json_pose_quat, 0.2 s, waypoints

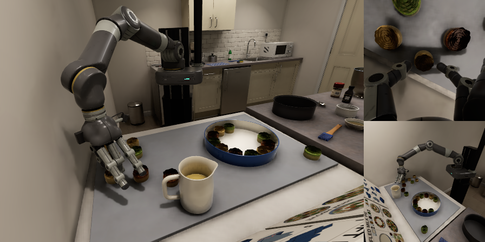R 762 -129 68, 2 3 -100, 54 84 4, 57, tips 0 -41 175, 30 125 157, 0 39 178, -30 122 159. Base. Camera 1183 153 435, -90 -9 -43, -8 100 -4
{"arm": {"position": [0.762, -0.129, 0.068], "rotation": [0.004, 0.281, 0.959, 0.017], "gripper": 0.057, "thumb": [0.000, -0.041, 0.175], "index": [0.030, 0.125, 0.157], "middle": [0.000, 0.039, 0.178], "ring": [-0.030, 0.122, 0.159]}, "base": [0.000, 0.000, 0.000]}

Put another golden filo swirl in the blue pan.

{"arm": {"position": [0.763, -0.129, 0.059], "gripper": 0.052, "thumb": [0.000, -0.037, 0.175], "index": [0.030, 0.124, 0.156], "middle": [0.000, 0.035, 0.178], "ring": [-0.030, 0.125, 0.157]}}
